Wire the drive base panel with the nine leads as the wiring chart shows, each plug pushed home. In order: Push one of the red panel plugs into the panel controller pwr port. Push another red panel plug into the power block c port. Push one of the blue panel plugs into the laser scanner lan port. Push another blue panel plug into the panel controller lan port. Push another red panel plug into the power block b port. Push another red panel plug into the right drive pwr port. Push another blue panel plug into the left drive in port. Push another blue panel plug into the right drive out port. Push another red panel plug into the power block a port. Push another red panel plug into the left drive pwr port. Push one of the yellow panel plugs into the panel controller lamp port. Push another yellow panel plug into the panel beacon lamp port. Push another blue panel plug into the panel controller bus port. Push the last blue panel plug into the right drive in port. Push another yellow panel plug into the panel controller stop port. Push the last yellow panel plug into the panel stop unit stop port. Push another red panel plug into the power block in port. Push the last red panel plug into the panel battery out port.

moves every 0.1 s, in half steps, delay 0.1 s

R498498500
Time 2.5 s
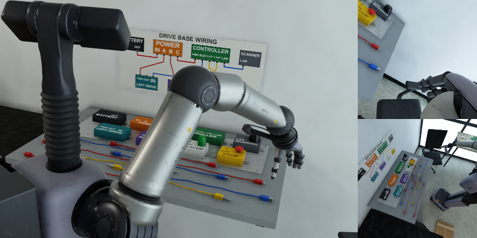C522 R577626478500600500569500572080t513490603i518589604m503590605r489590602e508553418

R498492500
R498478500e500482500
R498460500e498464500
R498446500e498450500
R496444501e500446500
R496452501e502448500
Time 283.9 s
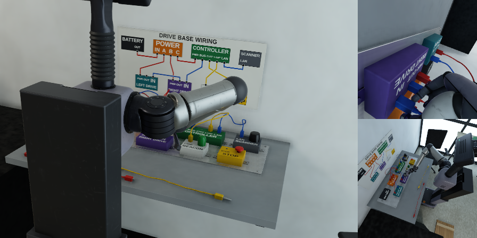C522 R494665618526555580404503529011t512522605i513557605m506536560r492534555e546591538

R480484450500492500500t500497500i500502500m500500502
R474468435496480501500
R467460427492468503500
R461462421488454502500
R455468416486442503500
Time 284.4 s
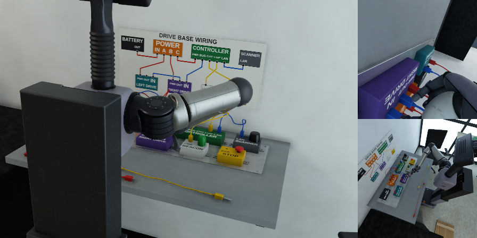C522 R490662608518556581402502520015t512520604i513559605m506536563r492534555e550589531

R452480413484436502500
R451492411483432500500
R451502411482432498500
R451508411484430497500
R449510412483430495500e504520499
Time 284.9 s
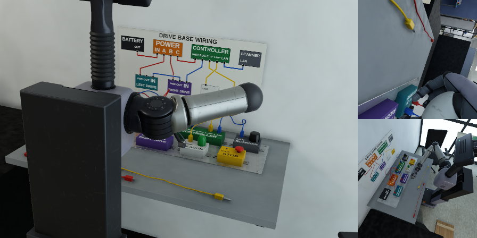C522 R480659590484564575402501479015t512519604i513559605m506536563r492534555e555591520

R448510415483430495500
R449510418485430493500
R451514422484432491500
R456520431486432490500
R461524440485432488500
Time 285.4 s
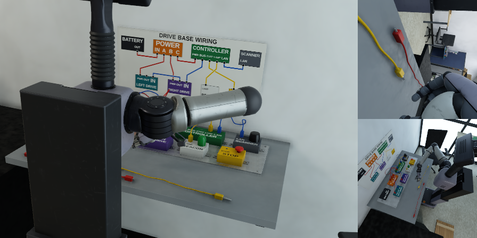C522 R470662573456572554423501436015t512519604i513559605m506536563r492534555e554593523

R465526451487436488500
R470524458490442489500
R476520468492452490500
R483516476495466493500
R488510485498480494500
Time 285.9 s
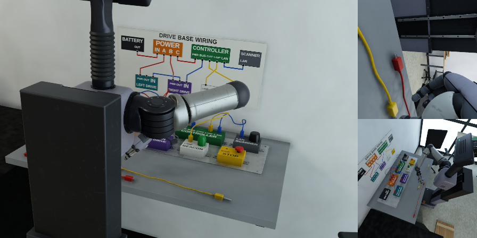C522 R463667561445580524458499409015t512519604i513559605m506536563r492534555e546594538

R493504492499490496500
hold
hold
hold
hold
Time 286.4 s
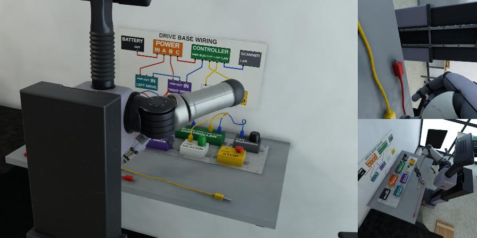C522 R462668560445581520464499407015t512519604i513559605m506536563r492534555e545593540

hold
R498500501
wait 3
R491508503502500499500t500504499i500496499
R479518507504500501500t501509498i501491498m500500498r500500499
R467530514508500499500t500504499i500497499m500500499r500499500
R460538519509500497500t501507499i501494499m500500498r500500499
R463542515509500497500t500496501i500504501m500500501r500500501
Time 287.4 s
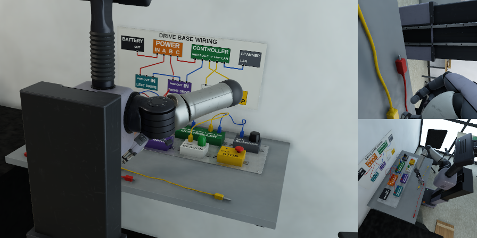C522 R459670561445581522465501407006t513525603i513553604m506536561r492534555e543595542

R471540513
R481532507i499505501
R489522504
R494514502502500499500
hold
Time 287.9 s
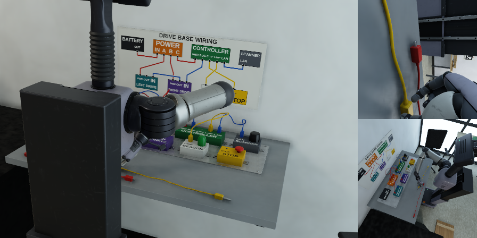C522 R454678563446580525465505407012t513522604i513557605m506536562r492534556e538598548

hold
Rt500504500i500496500
hold
Rt500504500i500495500
Rt500504500i501495500
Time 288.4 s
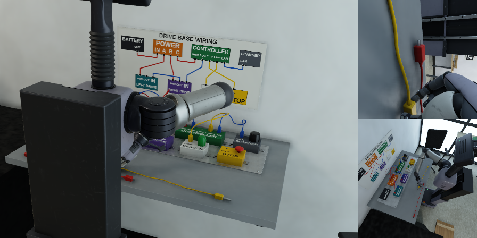C522 R454679564446580525465505407009t513524604i513555605m506536562r492534556e538599548

Ri501495500
Rt500503500i501495500
Rt500504499i500495498r500500499
Rt501514495i502486494m500500498r500500498
Rt502523490i504478489m500500497r500500497
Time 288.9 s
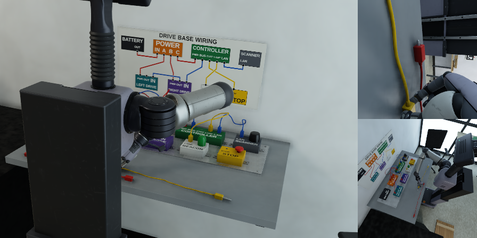C522 R454678564446580525465505407004t513526605i513550606m506536562r492534556e538599548

Rt503524490
Rt503524490i504478489m500500497r500500498
Rt503523490m500500497r500500498
Rr500500498
Rm500500497r500500498
